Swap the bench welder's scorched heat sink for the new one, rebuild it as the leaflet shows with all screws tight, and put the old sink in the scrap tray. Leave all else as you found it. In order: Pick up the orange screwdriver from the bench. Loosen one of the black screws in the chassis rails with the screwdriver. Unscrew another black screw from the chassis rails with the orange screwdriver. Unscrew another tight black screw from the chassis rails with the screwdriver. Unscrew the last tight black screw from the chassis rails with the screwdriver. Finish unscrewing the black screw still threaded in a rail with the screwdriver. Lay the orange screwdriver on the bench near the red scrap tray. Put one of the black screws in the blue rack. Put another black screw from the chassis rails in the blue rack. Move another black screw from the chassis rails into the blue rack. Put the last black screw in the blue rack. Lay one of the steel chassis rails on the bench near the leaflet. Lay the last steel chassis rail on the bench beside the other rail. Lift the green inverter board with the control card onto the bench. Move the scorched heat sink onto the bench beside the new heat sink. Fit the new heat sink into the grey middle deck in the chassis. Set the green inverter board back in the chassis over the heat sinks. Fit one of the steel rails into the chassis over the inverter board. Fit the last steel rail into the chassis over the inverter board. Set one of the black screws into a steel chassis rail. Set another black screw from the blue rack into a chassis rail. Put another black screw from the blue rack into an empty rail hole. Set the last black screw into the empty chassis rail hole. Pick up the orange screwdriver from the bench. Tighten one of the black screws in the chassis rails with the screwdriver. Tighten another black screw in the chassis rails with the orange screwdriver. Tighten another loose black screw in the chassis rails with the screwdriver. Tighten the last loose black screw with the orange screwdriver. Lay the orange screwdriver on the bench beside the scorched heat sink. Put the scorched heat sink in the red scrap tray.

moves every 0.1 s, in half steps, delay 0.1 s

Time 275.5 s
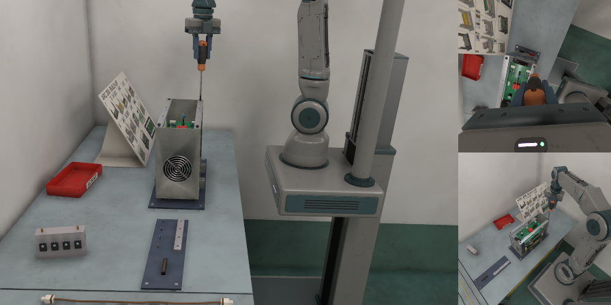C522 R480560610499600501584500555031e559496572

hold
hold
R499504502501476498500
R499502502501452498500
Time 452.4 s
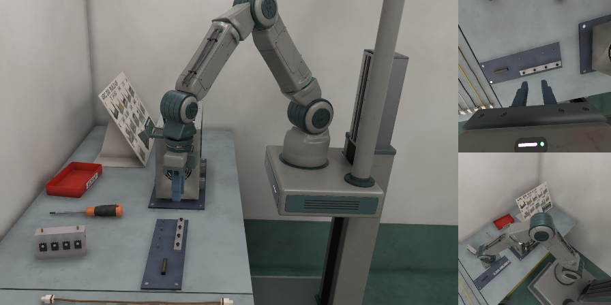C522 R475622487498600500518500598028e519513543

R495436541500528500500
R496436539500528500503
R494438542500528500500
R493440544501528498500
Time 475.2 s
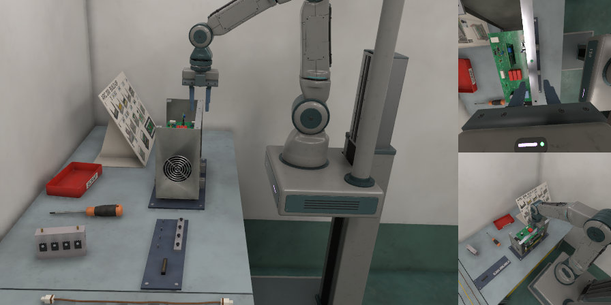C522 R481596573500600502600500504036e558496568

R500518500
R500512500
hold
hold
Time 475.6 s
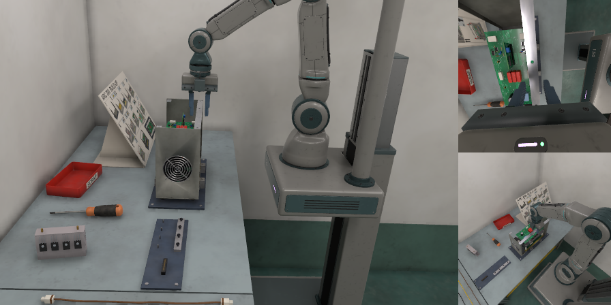C522 R481599573500600502600500504036e557496569

R500500500500500500495
R500500500
R500500500500500500495
R500500500500500500495
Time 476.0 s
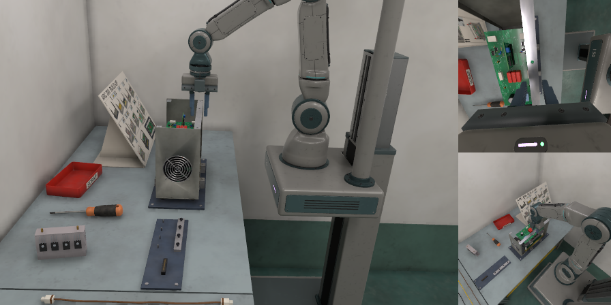C522 R481599573500600502600500504030e557496569

R500500500500500500495
R500500500500500500495
R500500500500500500495
R500500500500500500495
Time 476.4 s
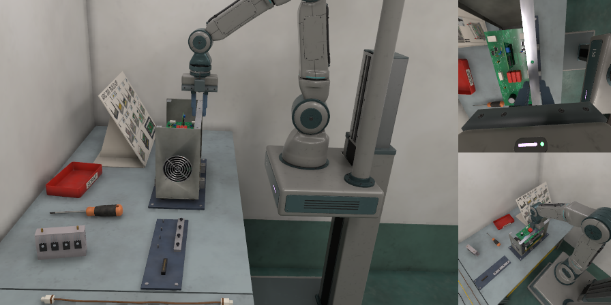C522 R481599573500600502600500504020e557496569

R500500500500500500495
hold
hold
R500500500500500500495
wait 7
R500496500
R500494500
R501494498
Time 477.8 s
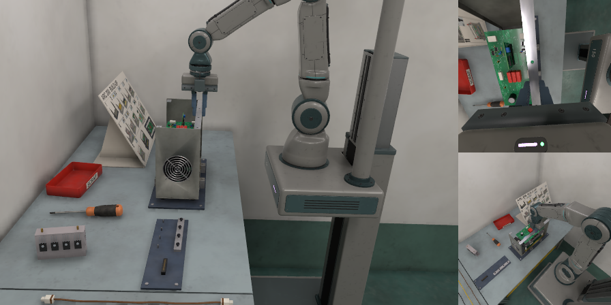C522 R481598573500600502600500504018e557496569

R501494498
R500490500
R499486502
R499484502
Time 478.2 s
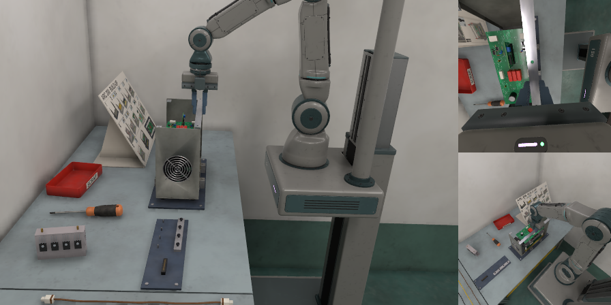C522 R481596573500600502600500504018e558496568

R500484500
R500484500
R502484501
hold
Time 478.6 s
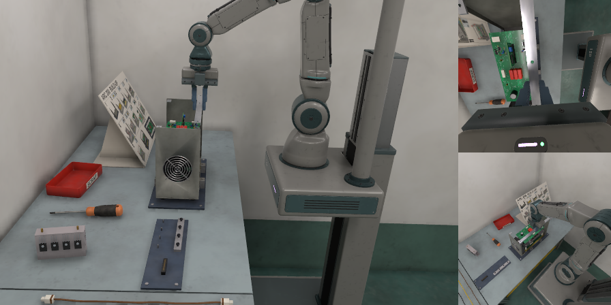C522 R481593573500600502600500504018e560496568

hold
hold
hold
R500498500
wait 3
R499492512
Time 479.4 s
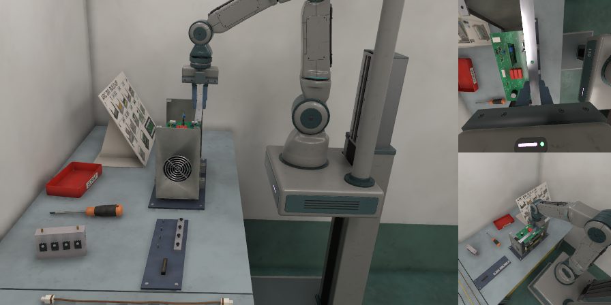C522 R481593573500600502600500504018e560496568

R497484520
R497480525
R496482526
R497492545
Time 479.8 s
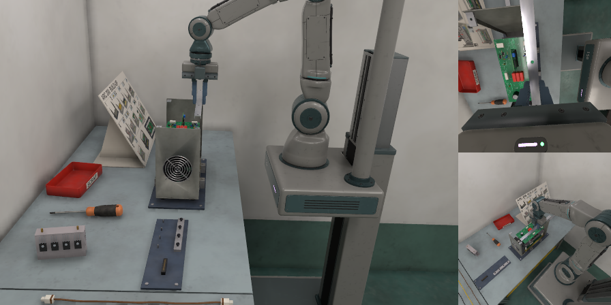C522 R480589578500600502600500504018e561495569

R496500566
R495502578
R492500578
R493500577
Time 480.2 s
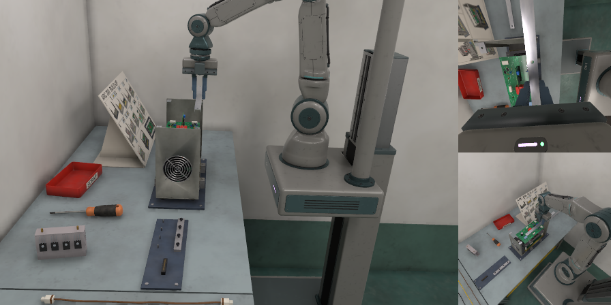C522 R479589596500600502600500504018e557496571

R493502577
R492504576
R490502575
R491500573
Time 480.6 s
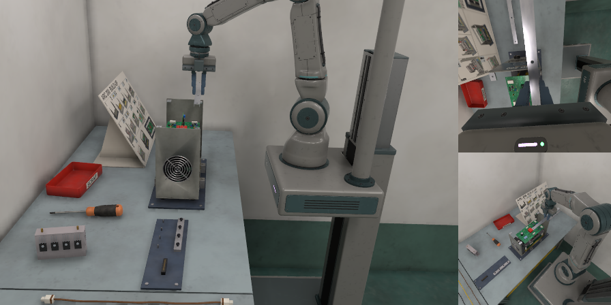C522 R477590610500600502600500504018e550497575

R493500574
R496502576
R498502578
R497502575
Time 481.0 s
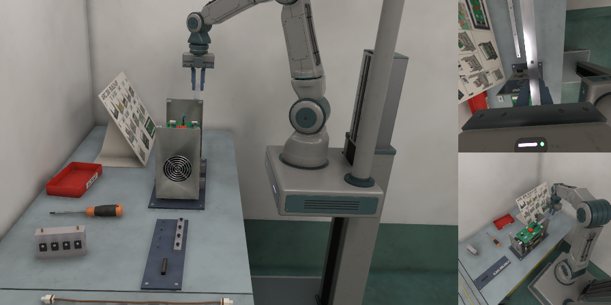C522 R476590629500600502600500504018e544499581

R494502572e473514537
R494500575
R495500578
R493504577
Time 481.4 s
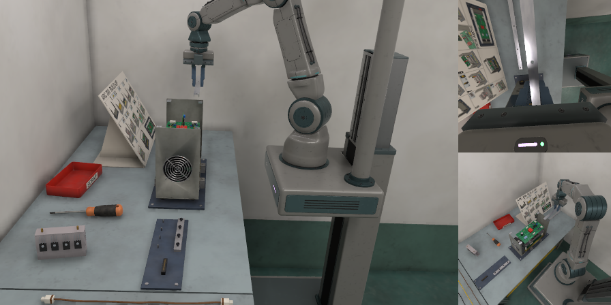C522 R475591643500600502600500504018e537503589

R493506577
R492504576
R491502570
R494522555
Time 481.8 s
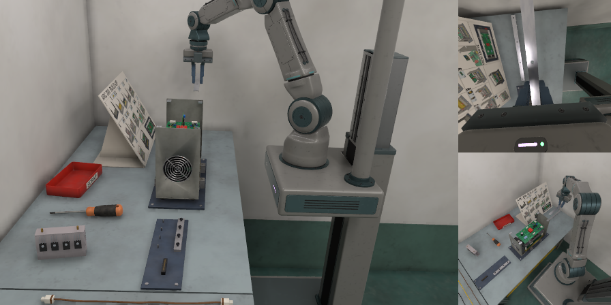C522 R473592660500600502600500504018e531508598

R496544542
R498556533
R499560529
R500564517
